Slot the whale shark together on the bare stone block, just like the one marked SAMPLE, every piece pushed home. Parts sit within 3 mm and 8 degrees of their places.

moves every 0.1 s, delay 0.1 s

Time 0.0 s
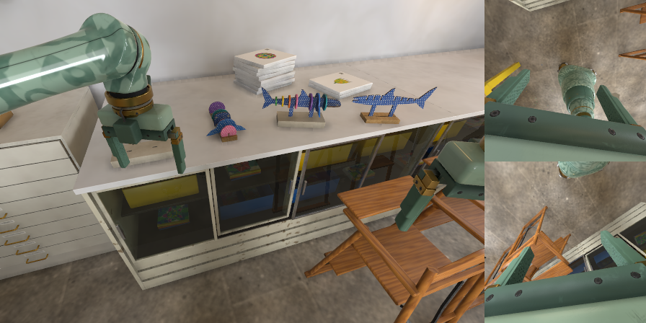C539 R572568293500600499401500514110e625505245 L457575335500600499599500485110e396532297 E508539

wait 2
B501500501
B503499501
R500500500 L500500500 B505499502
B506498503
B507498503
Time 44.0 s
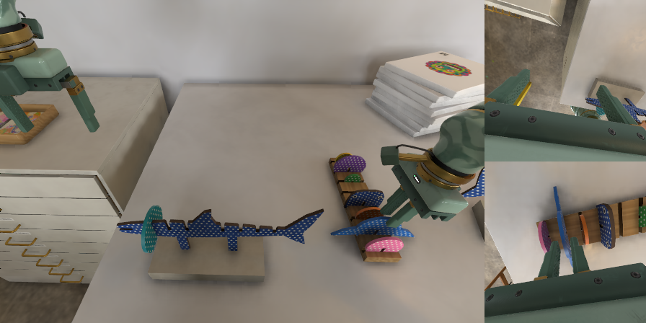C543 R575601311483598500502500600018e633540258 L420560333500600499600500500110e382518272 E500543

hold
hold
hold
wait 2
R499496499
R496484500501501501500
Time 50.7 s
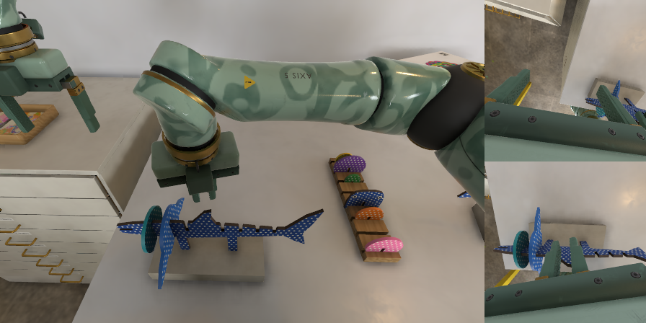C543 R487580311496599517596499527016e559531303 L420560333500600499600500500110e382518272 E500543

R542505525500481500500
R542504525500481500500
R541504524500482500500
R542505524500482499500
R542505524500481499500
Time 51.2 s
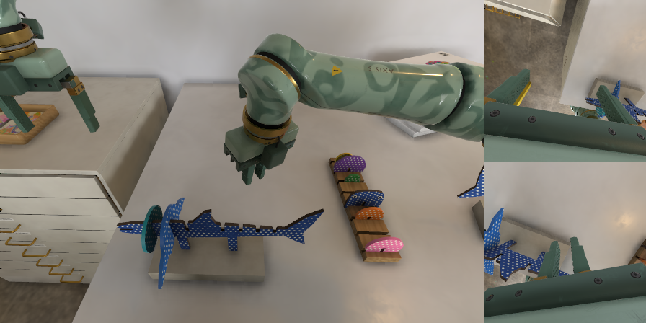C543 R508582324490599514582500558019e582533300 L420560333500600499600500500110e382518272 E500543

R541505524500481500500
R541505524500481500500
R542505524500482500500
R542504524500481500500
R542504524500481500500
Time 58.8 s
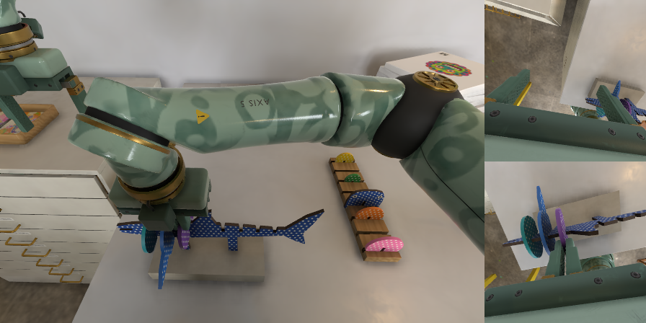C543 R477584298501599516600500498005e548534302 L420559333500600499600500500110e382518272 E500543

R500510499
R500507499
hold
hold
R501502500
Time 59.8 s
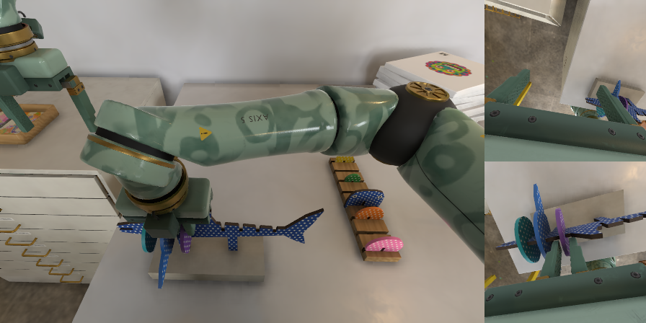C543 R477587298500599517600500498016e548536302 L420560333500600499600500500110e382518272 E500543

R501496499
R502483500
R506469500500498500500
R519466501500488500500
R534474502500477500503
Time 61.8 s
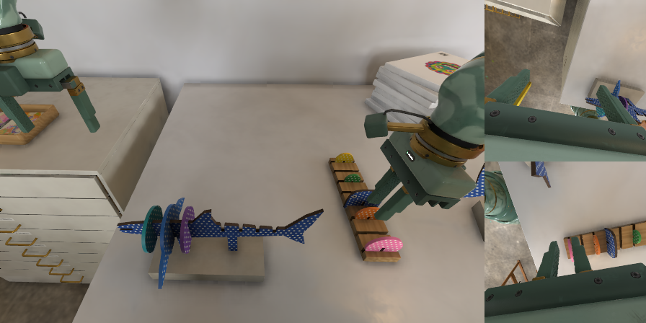C543 R560582303482598499501501600022e629533266 L420560333500600499600500500110e382518272 E500543

R541537499
R534530499
R524521498
R513511499
hold
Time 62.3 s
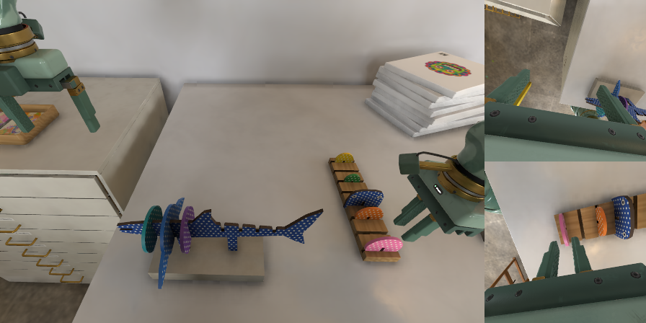C543 R577597302482598499502501600022e636539251 L420560333500600499600500500110e382518272 E500543

hold
hold
R499509499501500500497
R499519499
R499522499500500500497
R500518499
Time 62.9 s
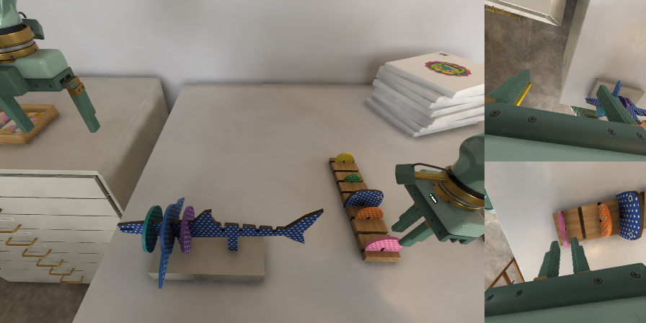C543 R577602302483598500502500600016e636540250 L420560333500600499600500500110e382518272 E500543

R500511499
R500505499501500500484
hold
hold
R500501500
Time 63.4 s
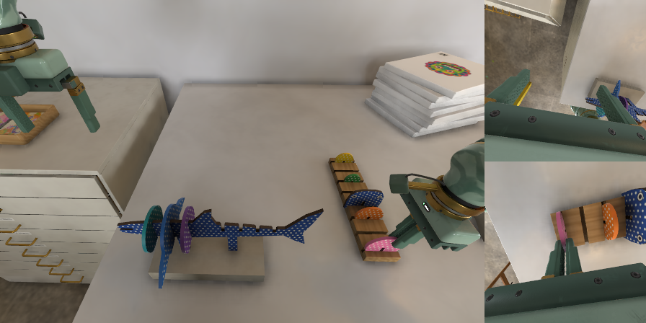C543 R577606302483598500502500600005e636541250 L420560333500600499600500500110e382518272 E500543

hold
R500500500
R500497500
R498484500
R494469500500501500500
R482463503500509500500
R469465506500517500500
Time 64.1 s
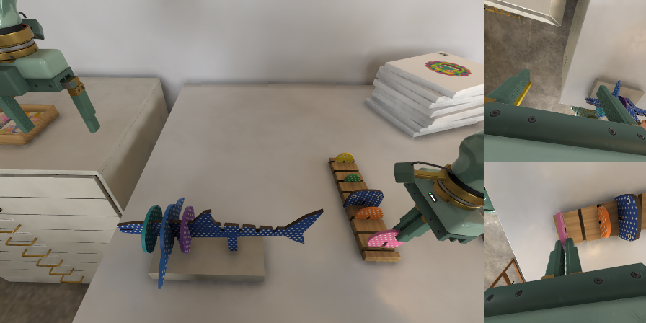C543 R575598302483599501504500600005e636540251 L420560333500600499600500500110e382518272 E500543

R457471508499523500500e485491536
R450476509500526501500e477489543
R446478510500528501500e473491546
R446478510501529501500
R446480509500529501500
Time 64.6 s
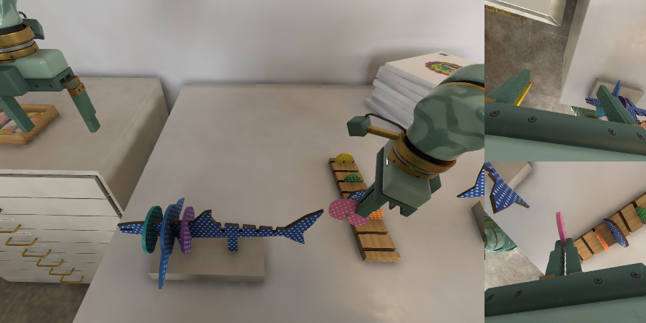C543 R552585307485599508546500589005e627535269 L420560333500600500600500500110e382518272 E500543

R446480509500529501500
R447479509500528500500
R447479509500528500500
R447479509501528500500
R447480508501529501500
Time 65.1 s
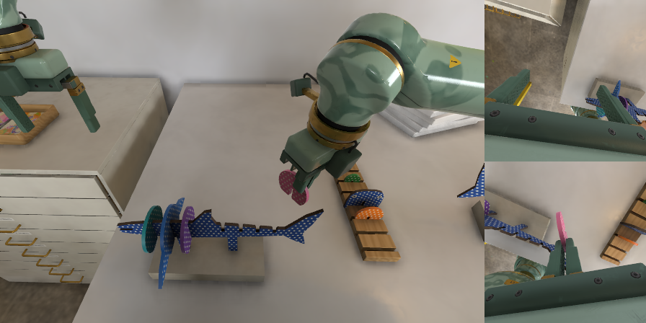C543 R524574312492599514584500554005e603530292 L420560333500600499600500500110e382518272 E500543

R448480507500529501500
R450482505500528501500
R456488498501526500500
R463497488501523500500
R474509472500514501500
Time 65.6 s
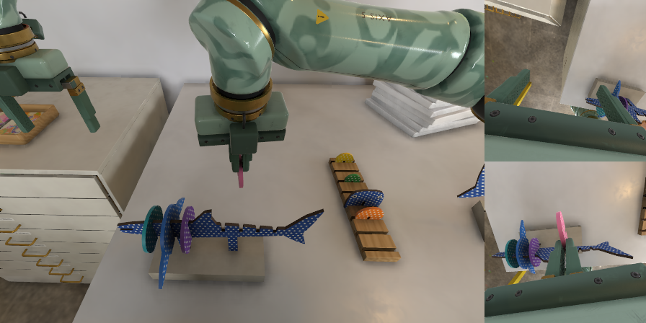C543 R499566314500599517600499507005e573522301 L420560333500600499600500500110e382518272 E500543

R485519461500505501500
R494521462
R498517471
R500510484
hold
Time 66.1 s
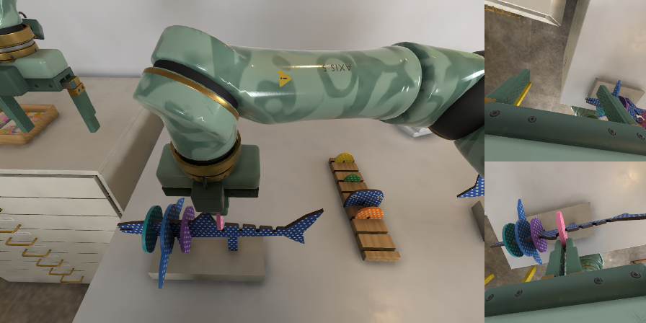C543 R493574298501598517600500499005e563527303 L420560333500600499600500500110e382518272 E500543

R500500499
hold
hold
R501502499500501500500
R501504499
R501507499
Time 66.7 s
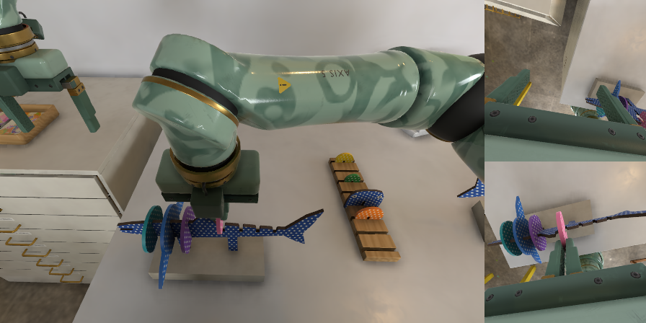C543 R493575297501599517600500498005e563528303 L420560333500600499600500500110e382518272 E500543

R501508499
R500511499
R500513499e500513501
R500515500
R500514500
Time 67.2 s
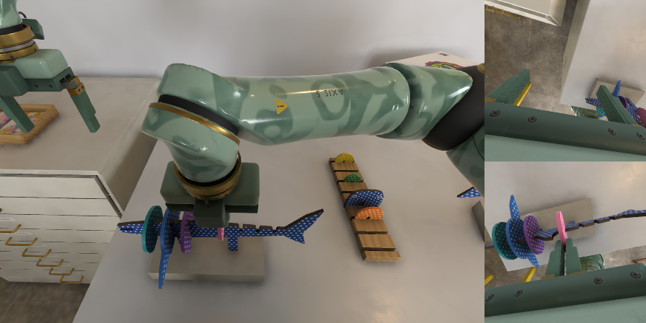C543 R493580297501599517600500498005e563532303 L420560333500600499600500500110e382518272 E500543

R501515500
R501514499
R500512499
R500508499
hold
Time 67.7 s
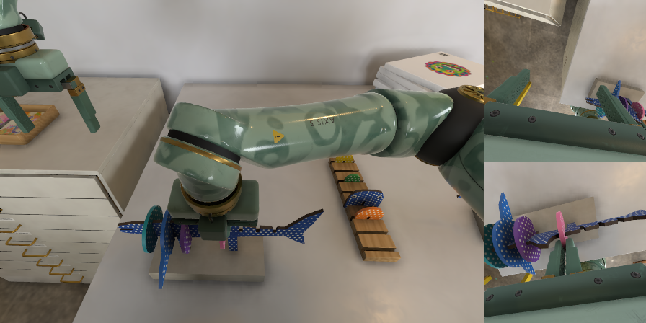C543 R493588297501599517600500498005e563538303 L420560333500600499600500500110e382519272 E500543

hold
hold
R500501500499500500510
R500500500499500500511
hold
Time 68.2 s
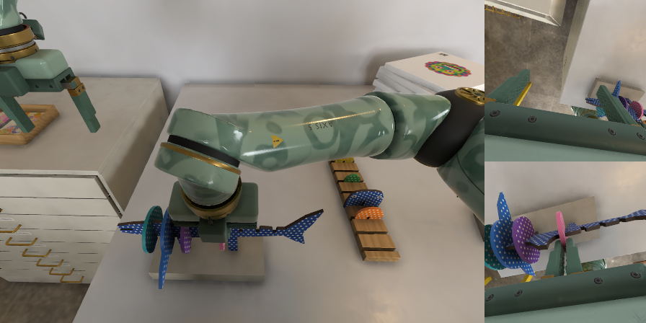C543 R493589297501599517600500498016e563538303 L420560333500600499600500500110e382519272 E500543

R501497499
R504486501500498500500
R508477503500494500500
R520484510501483500500
R532499516501471500503
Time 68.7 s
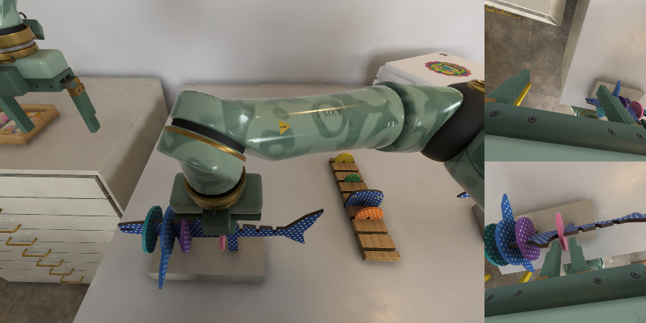C543 R494584298500599516600500501016e565535303 L420560333500600499600500500110e382519272 E500543

R540508519500465500500
R542510520500464501500
R541510519500464501500
R541509519501464500500
R542510519501463500500
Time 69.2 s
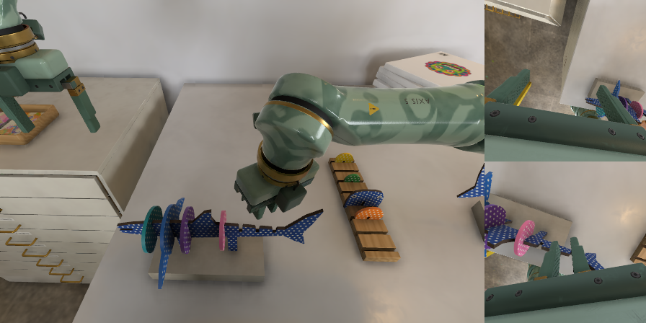C543 R513586307489598514583501556019e591535298 L420560333500600499600500500110e382519272 E500543

R542510519501464500503
R542510518500464500500
R542509517500464500500
R542509515501465500500
R545509512501469500500
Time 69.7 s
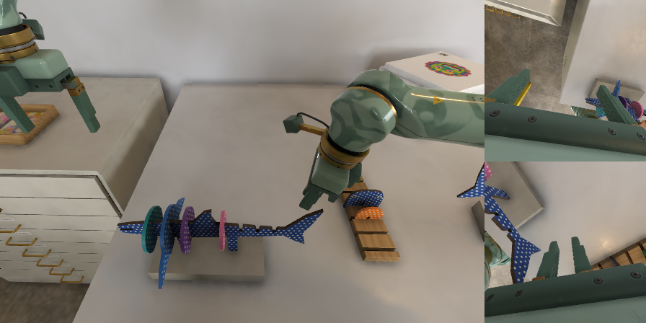C543 R535592317482598505531501595022e611536286 L420560333500600499600500500110e382519272 E500543

R550508509500480500500
R554507506500492499500
R555506502
R553506500
R543505499
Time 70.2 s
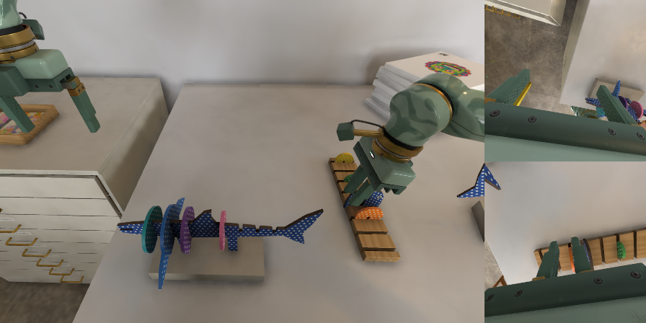C543 R561596321481598500501501600022e624536273 L420560333500600499600500500110e382519272 E500543

R531504499
R516502499
R505500499
hold
hold
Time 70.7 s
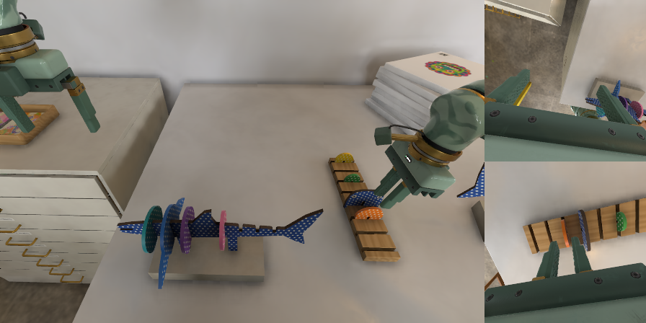C543 R575598321481598500501500600022e629537265 L420560333500600499600500500110e382519272 E500543

R500509500500500500497
R501518500
R501521500500500499497
R500517500
R500511500
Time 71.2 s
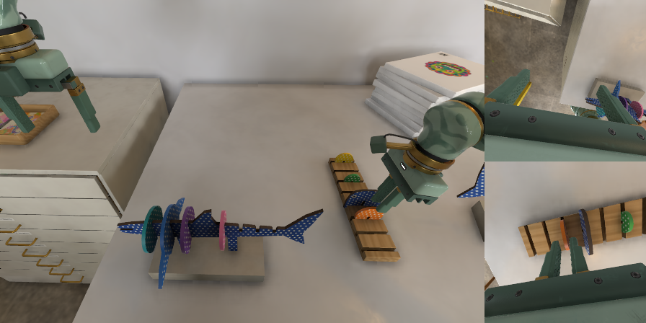C543 R575603321482598499501501600016e629539265 L420560333500600499600500500110e382519272 E500543

R500505499500501500484
R500501499
hold
hold
hold
R500499500
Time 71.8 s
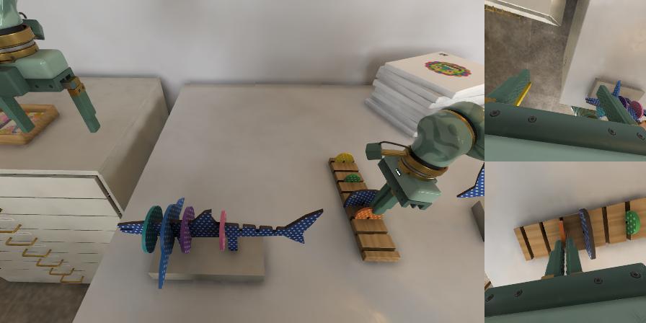C543 R575606321482598500502501600005e629540266 L420560333500600499600500500110e382519272 E500543

R500496500
R497485499500501500500
R491473498500504500500
R474471496500514500500
R458475494500525500500
R449479493500531500500
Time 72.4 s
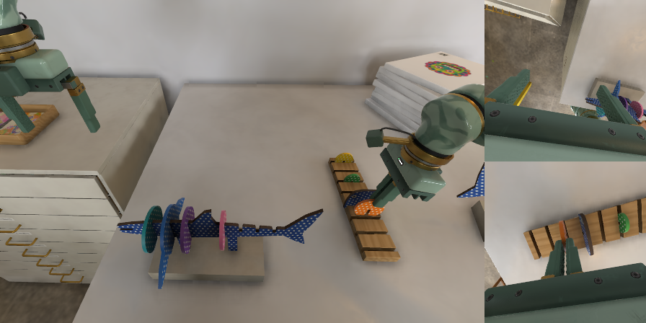C543 R570598321483598501511501599005e628537267 L420560333500600499600500500110e382519272 E500543

R448480492500532500500
R447481492500531500500
R447481491500531501500
R447481491500532501500
R448480491500532500500
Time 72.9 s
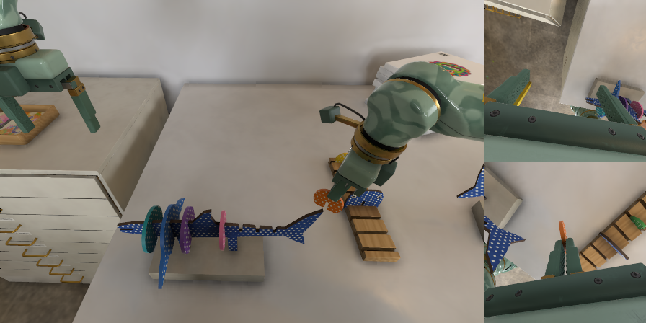C543 R543588317487599510562500578005e616535281 L420560333500600499600500500110e382518272 E500543

R448481491500532500500
R448481491500532500500
R449481491500532500500
R450481489500531501500
R454485483500528501500
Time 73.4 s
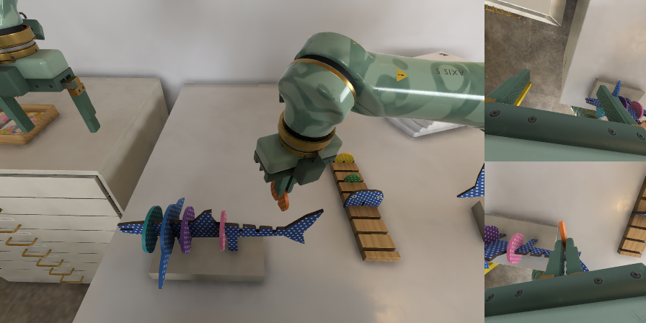C543 R517578312496599516595499532005e591530297 L420560333500600499600500500110e382518272 E500543

R462491477500523500500
R477498473500514500500
R491503474
R499504483
R500502493500500500500
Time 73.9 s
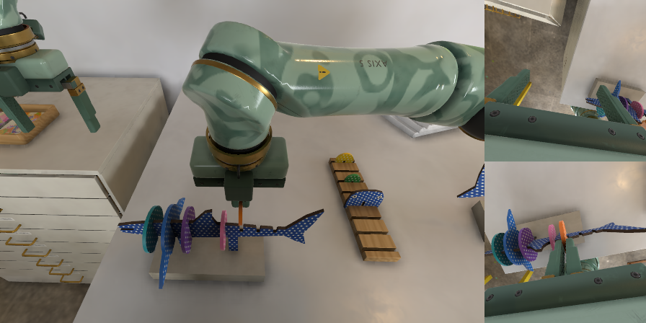C543 R501574301501599517600499499005e572527302 L420560333500600499600500500110e383519272 E500543

hold
hold
R501502499
R502505498501501500500
R501508498
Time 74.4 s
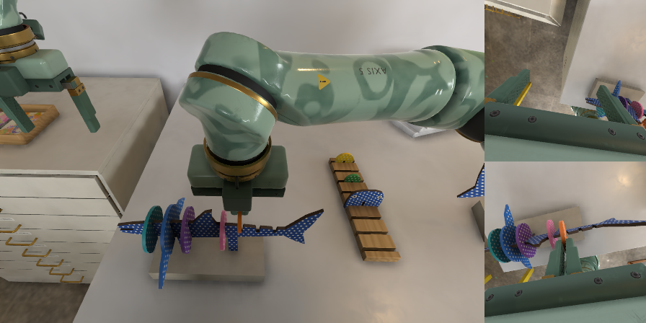C543 R501575300501599517600499499005e571528302 L420560333500600499600500500110e382519272 E500543

R500509499
R500511500
R500511500
R501512499
R500512499
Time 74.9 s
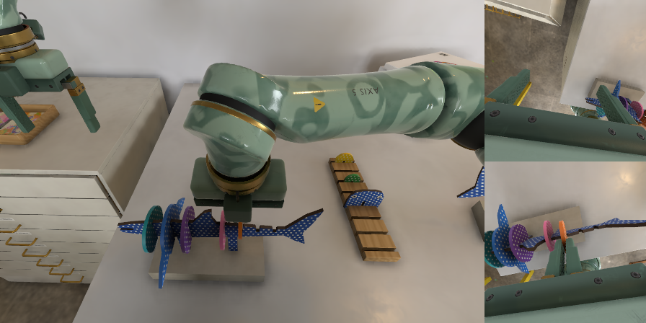C543 R501580299501598518600499498005e571531302 L420560333500600499600500500110e382519272 E500543

R500512500
R500511499
R500510499
R500507500
R500504500
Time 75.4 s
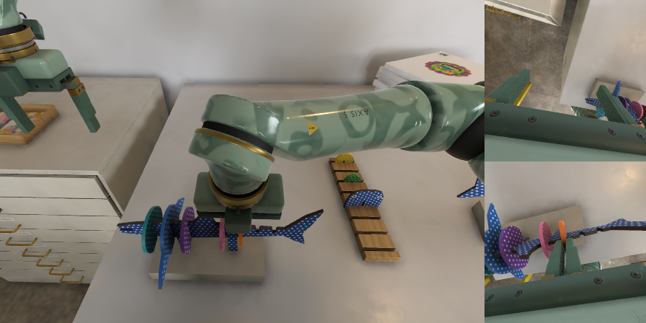C543 R501587299501598518600499498005e571535303 L420560333500600499600500500110e382519272 E500543

hold
hold
hold
R500500500500500499510
R500499499500500499511
R500499499500500500500
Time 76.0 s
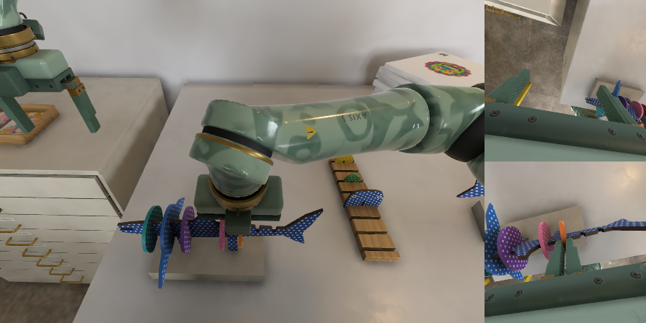C543 R501587299502598518600499498014e571535303 L420560333500600499600500500110e382519272 E500543

R501497500
R503486502500499500500
R507477506500497500500
R518483516500489500500
R530496528500482500500
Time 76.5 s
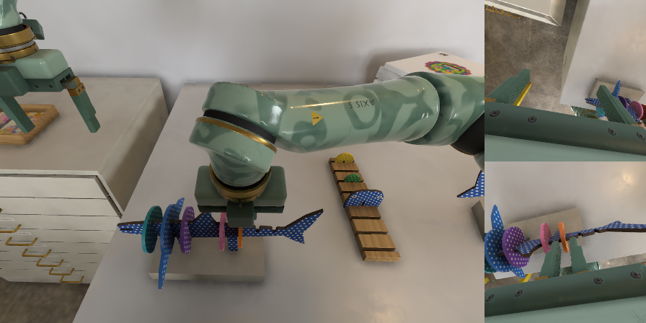C543 R502582300501598518600499500016e573532302 L420560333500600499600500500110e382518272 E500543

R537505534500478500500
R539507536500477500500
R538508535500476500500
R538507535500477500503
R539507535500477500500
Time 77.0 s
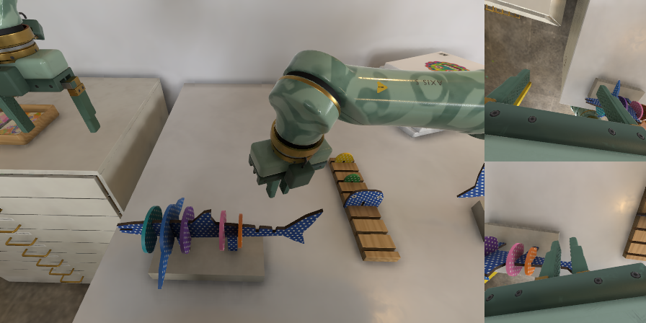C543 R520584317494598517593499537016e594532296 L420560333500600499600500500110e382519272 E500543

R539507535500477499500
R539508535501477499500
R539508535501476500500
R539507535500476500500
R538507535500477500500
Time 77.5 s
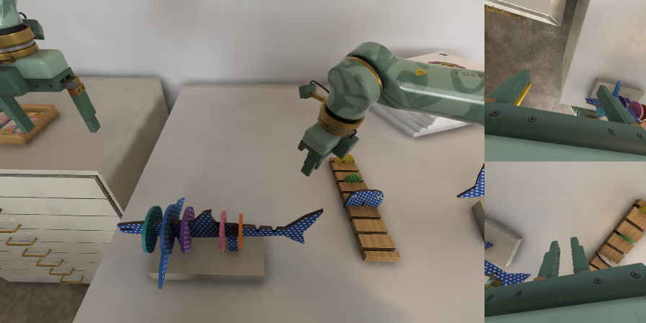C543 R541588338487599512567500574019e607534289 L420560333500600500600500500110e382519272 E500543

R538507535501477500500
R538508534501476500503
R538507534500476499500
R538507534500477499500
R538507534501477500500
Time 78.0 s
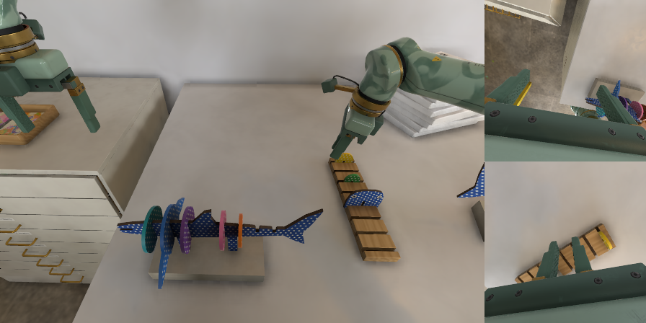C543 R559592354484599506534500594022e606534290 L420560333500600500600500500110e382519272 E500543

R537508533501478500500
R527511524501483499500
R516513515501489499500
R507510506
hold
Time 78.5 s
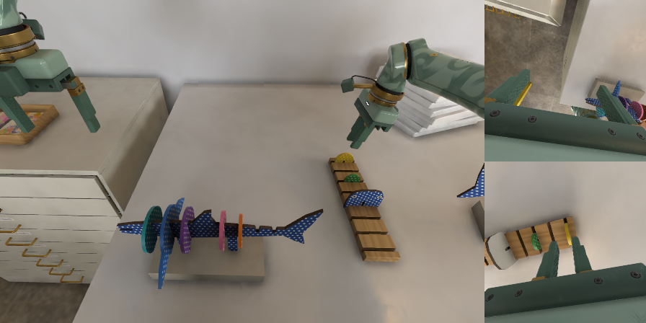C543 R575597369482598500502500600022e594537296 L420560333500600499600500500110e382518272 E500543

hold
hold
hold
hold
R500510500499500500496
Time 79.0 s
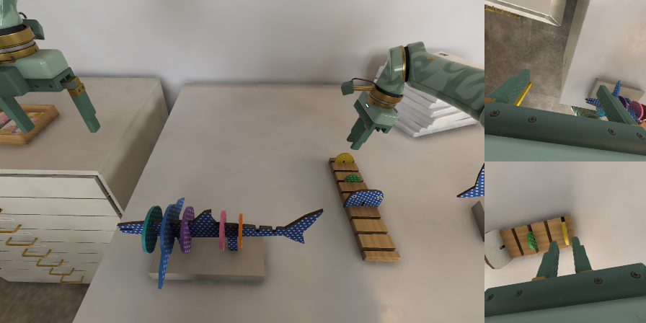C543 R576598369483599501501499600022e593538297 L420560333500600499600500500110e382519272 E500543

R501520500499500500494
R500523500
R501518501
R500511500
R500506499500500499484
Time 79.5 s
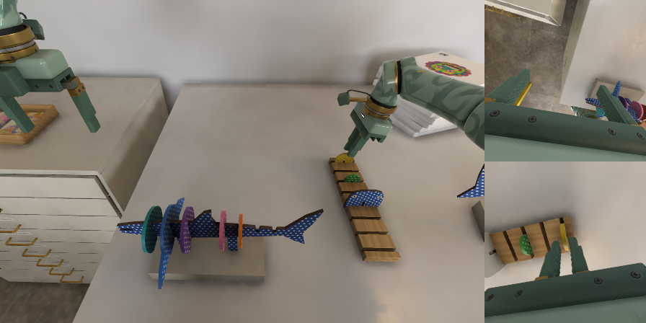C543 R576606369483599500501501600016e590542298 L420560333500600499600500500110e382519272 E500543

hold
hold
R501501500
hold
R501500500500500500500
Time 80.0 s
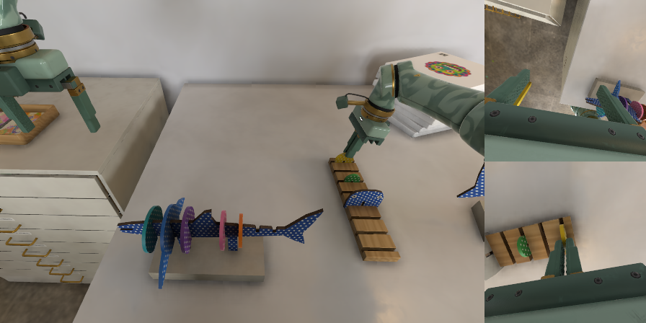C543 R576608370483599500501501600005e590543298 L420560333500600499600500500110e382519272 E500543

R500497499
R498485497500502500500
R494473493500504500500
R483473483500511500500
R472479471500518500500
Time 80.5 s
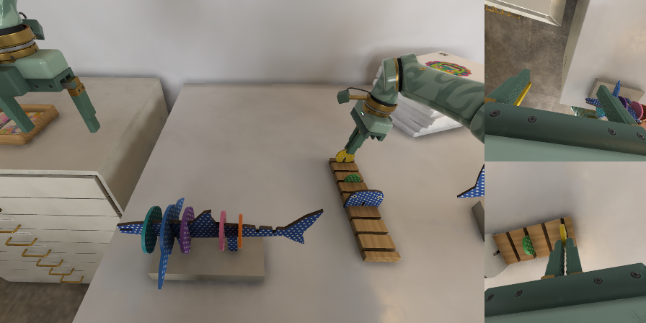C543 R575602368483599500504500600005e593540297 L420560333500600499600500500110e382518272 E500543

R465483464500523500500
R462484461500525501500
R460485461499526501500
R460485460499526501500
R461485460499525501500
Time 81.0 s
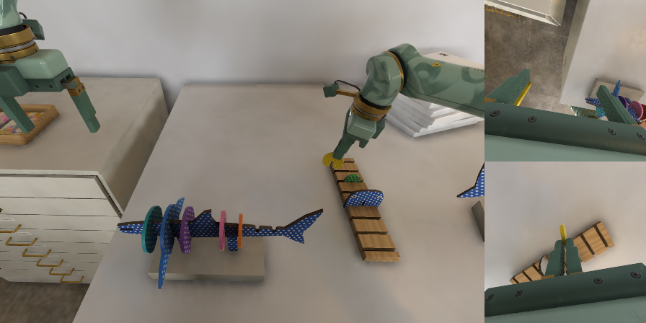C543 R557594351485599508543499590005e608534288 L420560333500600499600500500110e382519272 E500543

R461484460500525501500
R460485460500526500500
R460485460499526500500
R460485459499526500500
R461485460499525501500
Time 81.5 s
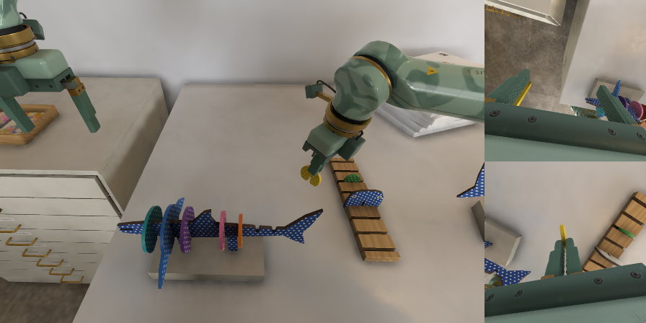C543 R537586330490599514579499562005e607531289 L420560333500600499600500500110e382519272 E500543

R461485460500525500500
R461485460500525500500e466495518
R461485459499525500500
R462486460499525501500
R469493468499520500500
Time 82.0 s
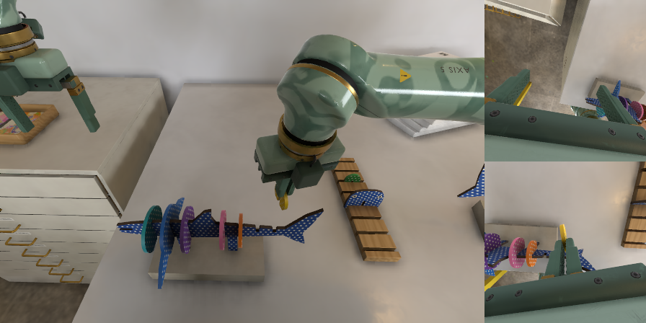C543 R518578309497598517598499521005e592527297 L420560333500600499600500500110e382518272 E500543

R478502477499514500500
R489505488499508500500
R497502495
hold
hold
